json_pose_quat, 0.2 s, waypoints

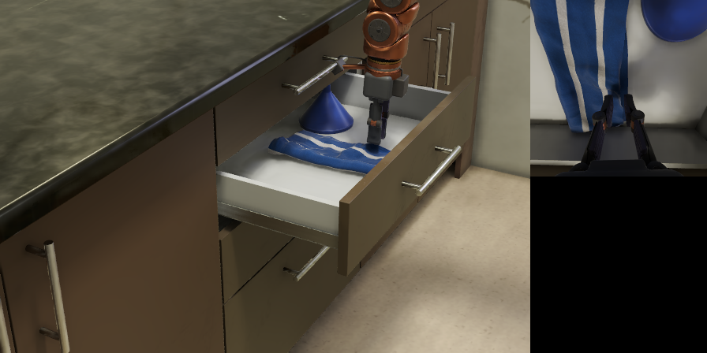R 348 545 43, 2 4 -100, 88 -47 0, 18. Camera -1191 815 779, 88 -3 -47, -4 -100 -2
{"arm": {"position": [0.348, 0.545, 0.043], "rotation": [0.011, -0.858, -0.513, -0.021], "gripper": 0.018}}

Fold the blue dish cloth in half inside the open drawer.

{"arm": {"position": [0.347, 0.570, 0.054], "rotation": [0.041, -0.862, -0.500, -0.077], "gripper": 0.015}}
